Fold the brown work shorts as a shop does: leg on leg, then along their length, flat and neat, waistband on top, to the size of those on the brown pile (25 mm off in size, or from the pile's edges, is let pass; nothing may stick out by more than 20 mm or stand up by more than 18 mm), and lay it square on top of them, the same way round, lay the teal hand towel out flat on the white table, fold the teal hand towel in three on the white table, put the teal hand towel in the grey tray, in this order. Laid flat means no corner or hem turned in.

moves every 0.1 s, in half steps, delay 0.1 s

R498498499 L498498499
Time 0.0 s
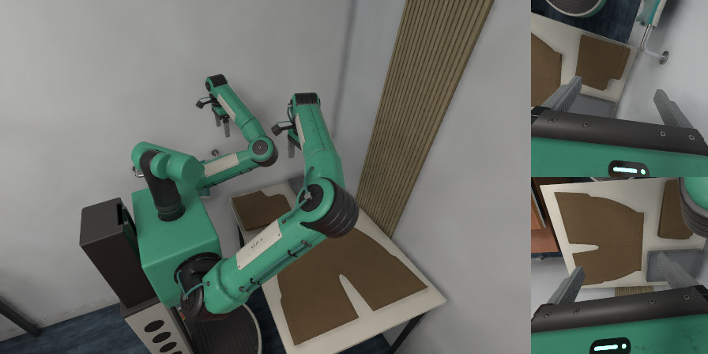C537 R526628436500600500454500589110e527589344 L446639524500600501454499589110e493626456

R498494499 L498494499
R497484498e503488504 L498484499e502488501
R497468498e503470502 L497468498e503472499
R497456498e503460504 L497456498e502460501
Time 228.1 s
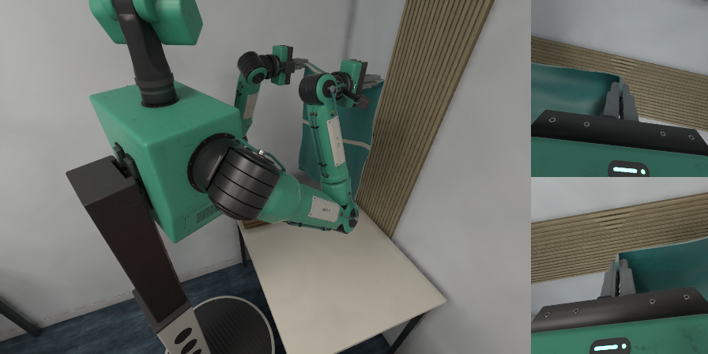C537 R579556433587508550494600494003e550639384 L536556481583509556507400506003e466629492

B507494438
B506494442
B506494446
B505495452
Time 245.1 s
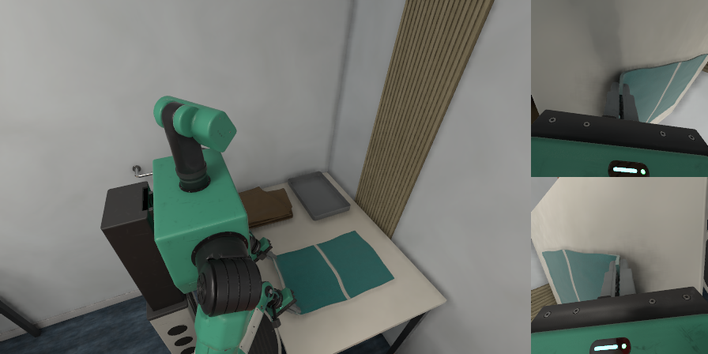C537 R527763373566575502428564473003e455716286 L504763434565576509572435526003e387710472

L500500500
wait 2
R498500499500500500510 L498500499500500500510
R498500499500500500506 L498500499500500500506
hold
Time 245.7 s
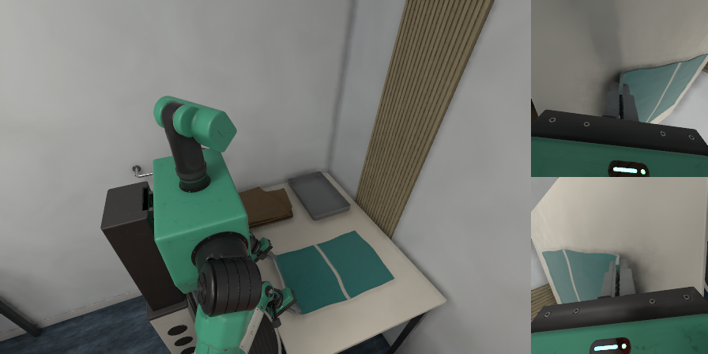C537 R527763373566575502428564473007e455716286 L504763434565575509572435526005e387710472

R500498500500500500497 L500498500
hold
R500498500500500500505
hold
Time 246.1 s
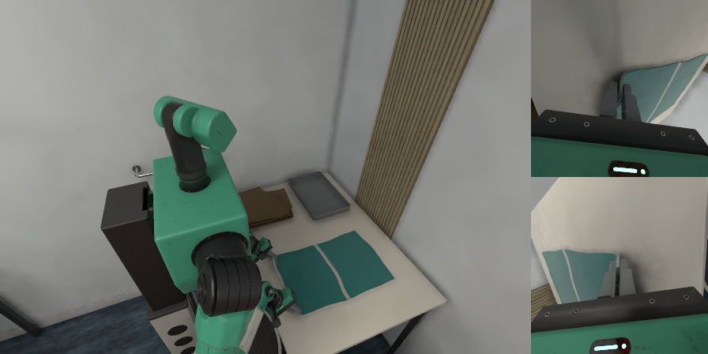C537 R527763373566575502428564473003e455716286 L504763434565576509572435526008e387710472

hold
hold
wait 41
R500500500500500500508 L499498497500500500507
hold
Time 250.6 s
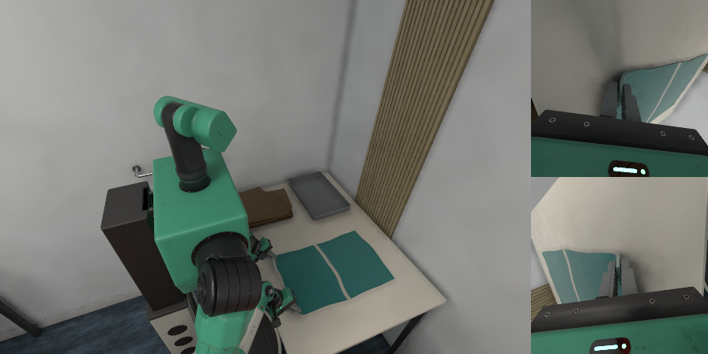C537 R527763373566575502428564473007e456716286 L504763434565576509572435526009e387710472

hold
R499498497
R498498499500500500507 L500498500500500500507
hold
R500498500
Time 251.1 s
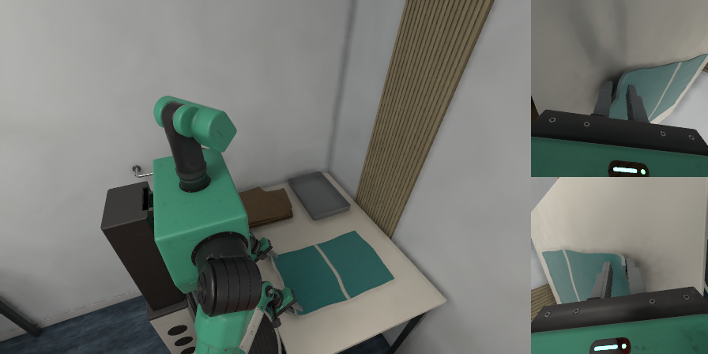C537 R527763373566575502428564473022e455716286 L504763434565576509572436526022e387710472

hold
R498500499 L498500499
R495500497 L497500498
R491498495 L490498497502500501503
R487498495 L487498495
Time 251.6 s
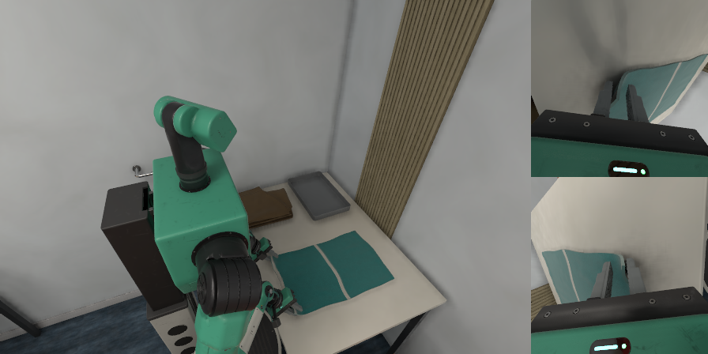C537 R527763373566575502428564473022e455716286 L504763434565576509572436526022e387710472

R482498495500500500503 L483498493499500502500
R481498494499500502500 L482496492
R480496491 L479496493499500502500
R478496490500500504500 L477496492498500503500
